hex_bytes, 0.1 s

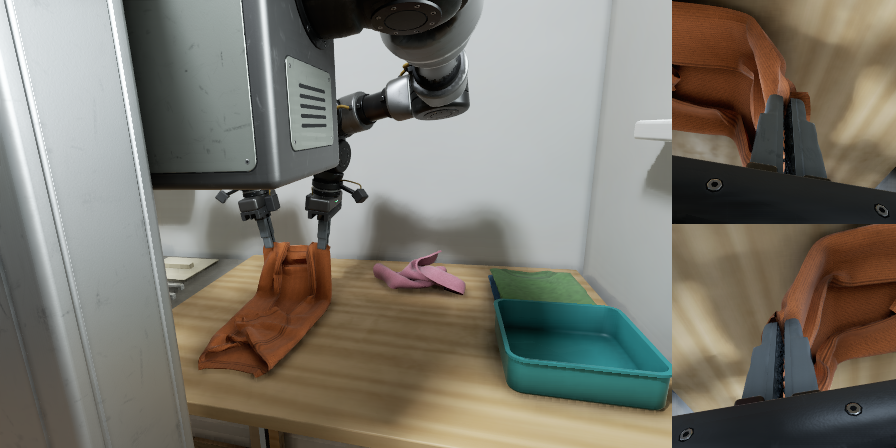R -43 256 871, -13 99 9, -28 5 -96, 4. L -175 257 904, 16 99 1, 27 -6 96, 4. Base. Camera 388, -1 24 97, 100 5 0

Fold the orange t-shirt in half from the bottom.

7FA8707C880C7F7800F3E7FB7907C77F07F7801F13800800800
